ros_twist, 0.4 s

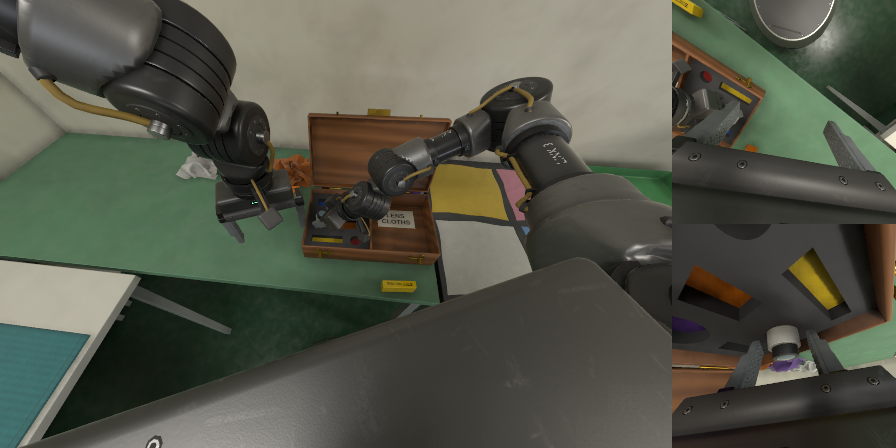R 510 -102 72, 50 40 -77, -62 78 0, 58. L 386 29 246, 0 0 -100, 0 100 0, 110. Base. Camera 119 -21 613, 54 -17 -83, -29 -96 0

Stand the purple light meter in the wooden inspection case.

right_twist: {linear: {x: -0.044, y: -0.076, z: 0.094}, angular: {x: 0.00, y: 0.00, z: 0.03}}
right_gripper: {position: 0.072}
left_twist: {linear: {x: 0.000, y: 0.000, z: 0.000}, angular: {x: 0.00, y: 0.00, z: 0.00}}
left_gripper: {position: 0.110}
cmd_vel: {linear: {x: 0.000, y: 0.000}, angular: {z: 0.000}}
